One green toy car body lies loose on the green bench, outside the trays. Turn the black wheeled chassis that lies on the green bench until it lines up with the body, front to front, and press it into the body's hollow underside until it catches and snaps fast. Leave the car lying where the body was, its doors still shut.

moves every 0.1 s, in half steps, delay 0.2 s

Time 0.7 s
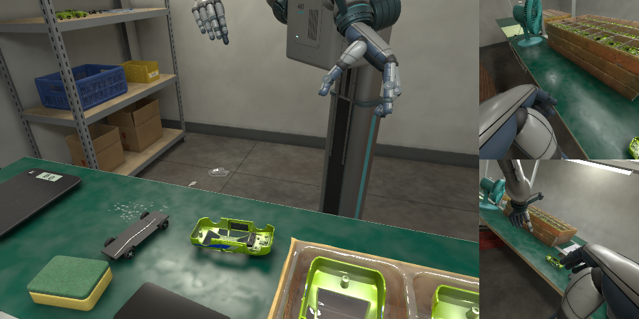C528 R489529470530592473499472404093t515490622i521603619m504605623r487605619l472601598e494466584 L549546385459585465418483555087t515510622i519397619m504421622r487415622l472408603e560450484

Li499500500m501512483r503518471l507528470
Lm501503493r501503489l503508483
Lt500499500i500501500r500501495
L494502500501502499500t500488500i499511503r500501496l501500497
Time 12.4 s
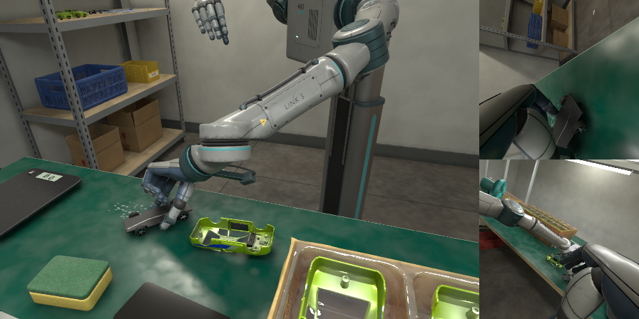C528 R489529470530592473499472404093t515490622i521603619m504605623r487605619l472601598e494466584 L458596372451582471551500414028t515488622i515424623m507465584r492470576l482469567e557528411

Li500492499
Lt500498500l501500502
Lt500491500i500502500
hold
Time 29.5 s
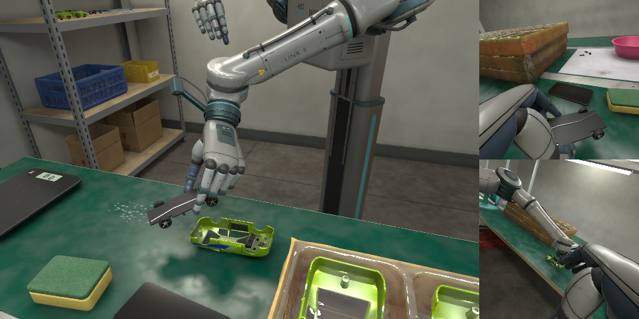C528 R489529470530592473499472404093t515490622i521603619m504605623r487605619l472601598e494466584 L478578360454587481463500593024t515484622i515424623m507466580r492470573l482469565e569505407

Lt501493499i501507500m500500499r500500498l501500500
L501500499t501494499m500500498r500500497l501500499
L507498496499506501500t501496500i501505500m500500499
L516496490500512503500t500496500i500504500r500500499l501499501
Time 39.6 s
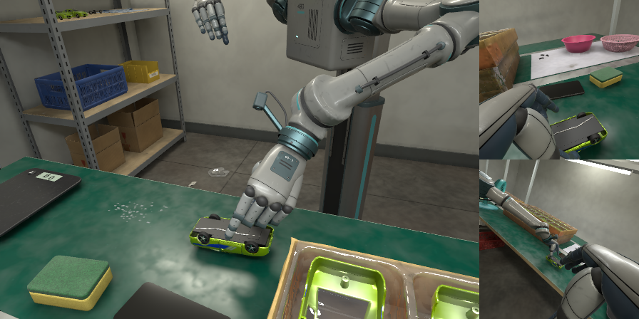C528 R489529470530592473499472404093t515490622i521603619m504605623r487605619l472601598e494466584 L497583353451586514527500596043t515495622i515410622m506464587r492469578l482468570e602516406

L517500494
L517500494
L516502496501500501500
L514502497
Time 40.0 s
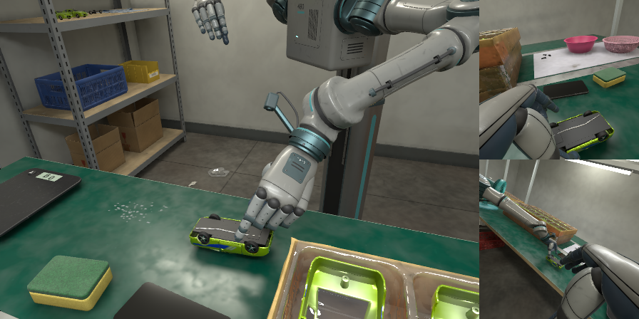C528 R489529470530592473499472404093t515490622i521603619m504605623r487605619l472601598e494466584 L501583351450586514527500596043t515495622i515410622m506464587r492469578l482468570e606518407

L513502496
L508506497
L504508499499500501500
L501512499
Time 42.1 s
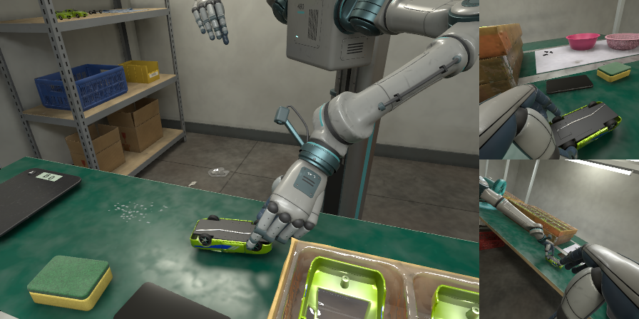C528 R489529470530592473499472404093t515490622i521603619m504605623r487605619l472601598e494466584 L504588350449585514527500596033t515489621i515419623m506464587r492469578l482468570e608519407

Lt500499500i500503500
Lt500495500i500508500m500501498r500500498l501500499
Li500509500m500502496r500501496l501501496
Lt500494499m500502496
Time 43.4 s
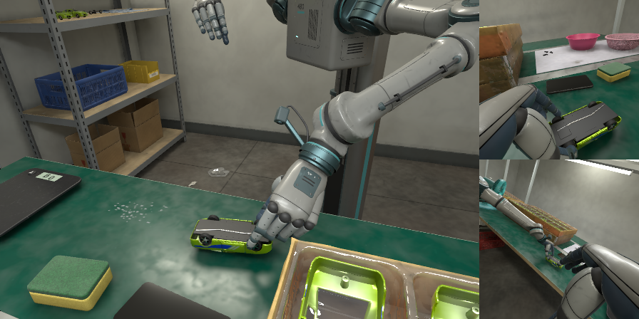C528 R489529470530592473499472404093t515490622i521603619m504605623r487605619l472601598e494466584 L504588350449585514527500596029t515488622i515421623m507466580r492471572l483469564e608519407

L500496500r500499500
L500494500t500496500i501507500
L500490500t500495500i501508500m500501498r500500498l501500499
L500486500t500494499m500501497r500501496l501500498
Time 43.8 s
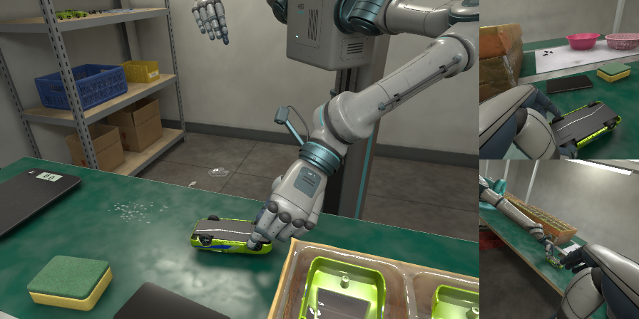C528 R489529470530592473499472404093t515490622i521603619m504605623r487605619l472601598e494466584 L504588350449585514527500596029t515487622i515421623m507466581r492470573l482469565e608520407

L500486500m500501496
L499490501r500501496l501500498
Lr500500497
hold
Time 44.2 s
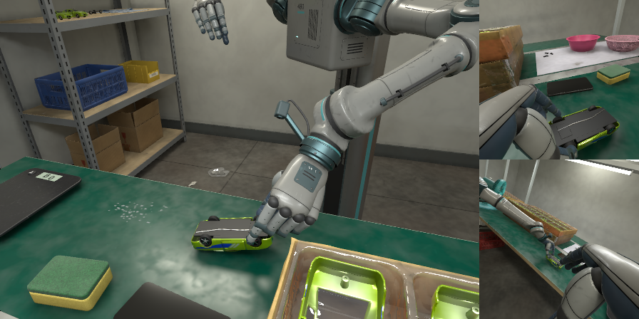C528 R489529470530592473499472404093t515490622i521603619m504605623r487605619l472601598e494466584 L504585350449585514527500596028t515487622i516421623m507467577r492471571l483469563e609520408

hold
hold
L500502500
L500506500
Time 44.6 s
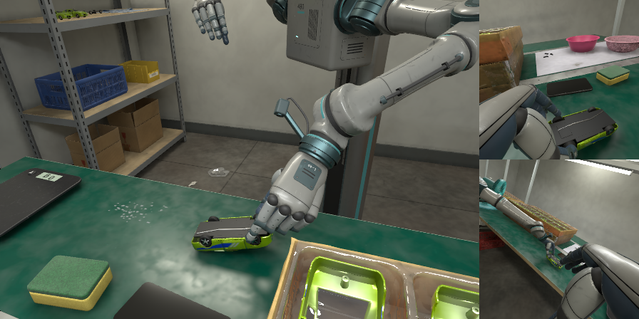C528 R489529470530592473499472404093t515490622i521603619m504605623r487605619l472601598e494466584 L504585351449585514527500596028t515487622i516421623m507467576r492471569l483469562e609520408

L500512500
L500514500
L500510500
L500508500
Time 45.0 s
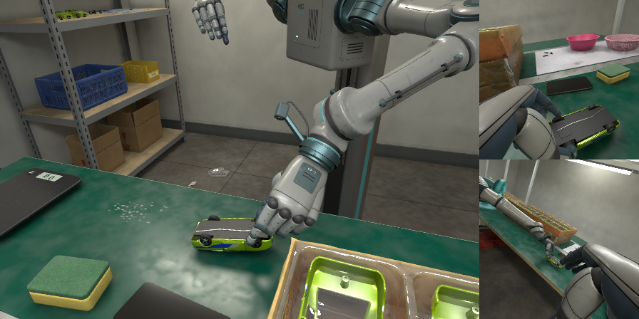C528 R489529470530592473499472404093t515490622i521603619m504605623r487605619l472601598e494466584 L504587351449585514527500596028t515487622i516421623m507467576r492471569l483469562e608520407

hold
hold
hold
hold
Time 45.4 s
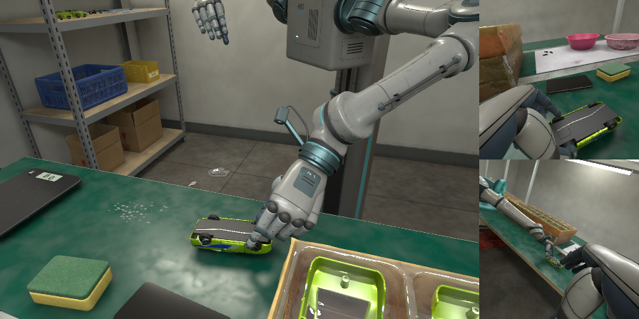C528 R489529470530592473499472404093t515490622i521603619m504605623r487605619l472601598e494466584 L504588351449585514527500596028t515487622i516421623m507467576r492471569l483469562e608519407

Lt500497500i500504500
Lt500499500i500499500r500500499l500500499
Lt500502500i500498500r500500499l500500499
Lt500504500i500496500r500500501l500500501
Lt500510500i500490499m500499503r500500503l500500502
Lm500498506r500500504l500499506
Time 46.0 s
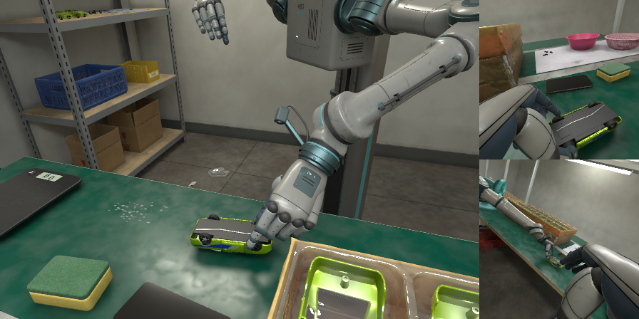C528 R489529470530592473499472404093t515490622i521603619m504605623r487605619l472601598e494466584 L504588351449585514527500596030t515488622i515419623m507467576r492471569l482469561e608519407

Li500493499m500498508r500500504l500499506
Lm500498507r499499503l500499506
Lr499499503
Li500499500r499499503
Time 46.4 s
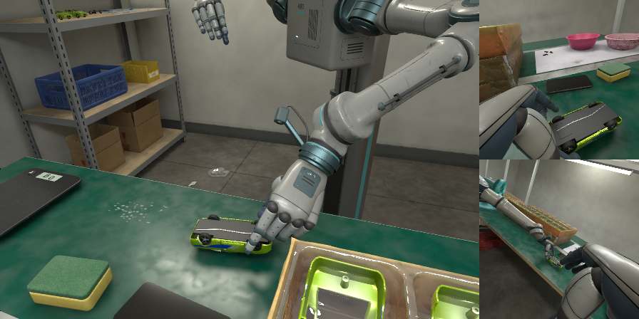C528 R489529470530592473499472404093t515490622i521603619m504605623r487605619l472601598e494466584 L504588351449585514527500596046t515497622i515409622m507465584r492471574l482469567e608519407

Lt500499500l500499502
Lm500500501r500499502l500499502
L500498500
L500496500
L500490500
L500484500
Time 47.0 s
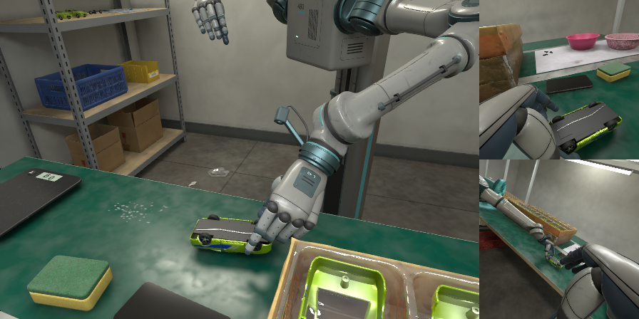C528 R489529470530592473499472404093t515490622i521603619m504605623r487605619l472601598e494466584 L504588351449585514527500596046t515497622i515408622m507464587r491469578l481468570e608520407

L501474504
L504460510496498499500
L511450517490494496500
L515442527484490496500
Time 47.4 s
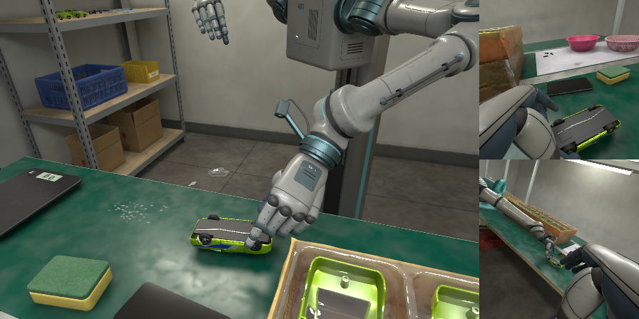C528 R489529470530592473499472404093t515490622i521603619m504605623r487605619l472601598e494466584 L504584351449585514527501596046t515497622i515408622m507464587r491469578l481468570e610520408

L520440537477488494500
L523442542472486491500
L525444545472484491500
L525448545472484491500
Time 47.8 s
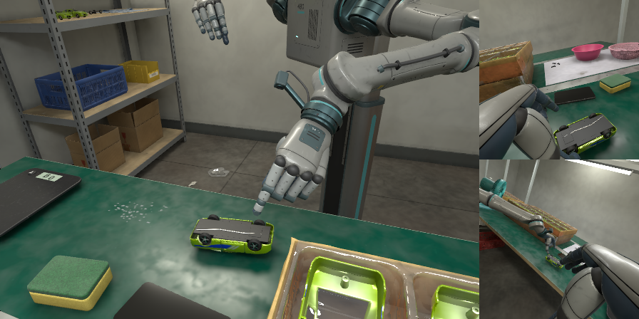C528 R489529470530592473499472404093t515490622i521603619m504605623r487605619l472601598e494466584 L508572356452587500521511597046t515497622i515408622m507464587r491469578l482468570e618526412

L521454541475486494500
L514468528482490496500
L507484516490494496500
L501496507
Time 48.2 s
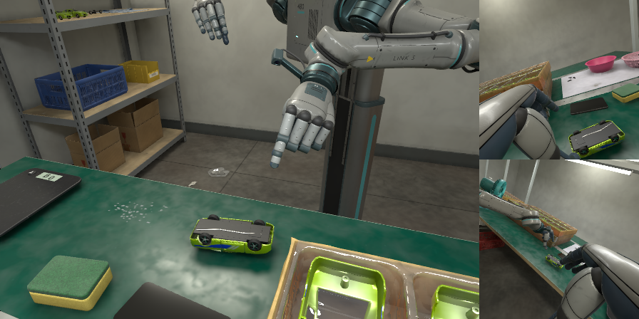C528 R489529470530592473499472404093t515490622i521603619m504605623r487605619l472601598e494466584 L513560365458587476510531595046t515497622i515408622m507464587r491469578l482468570e623529415

hold
L500500500
hold
hold
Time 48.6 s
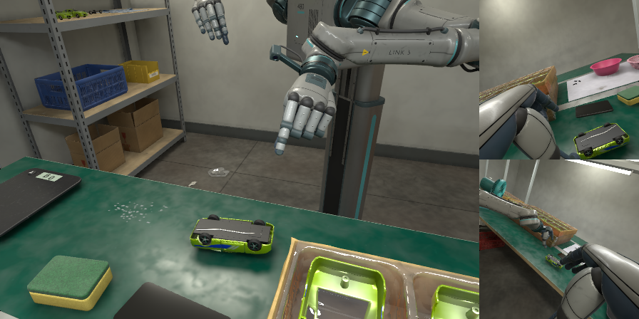C528 R489529470530592473499472404093t515490622i521603619m504605623r487605619l472601598e494466584 L514558367460587471508535593046t515497622i515408622m507464587r491469578l482468570e623529415

hold
hold
hold
hold
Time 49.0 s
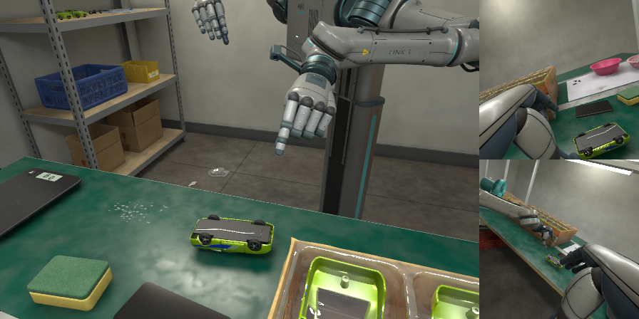C528 R489529470530592473499472404093t515490622i521603619m504605623r487605619l472601598e494466584 L514558366460587471509535593046t515497622i515408622m507464587r491469578l482468570e623529415

hold
hold
hold
hold
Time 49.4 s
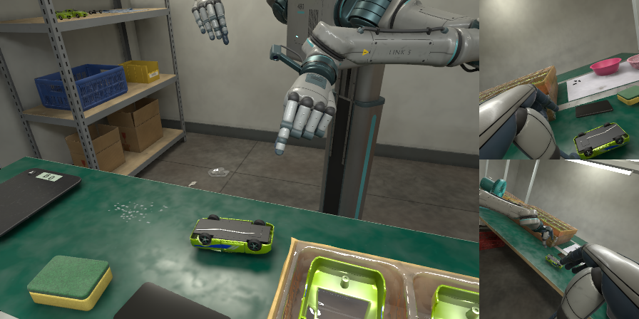C528 R489529470530592473499472404093t515490622i521603619m504605623r487605619l472601598e494466584 L514558366460587471509535593046t515497622i515408622m507464587r491469578l482468570e623529415

done
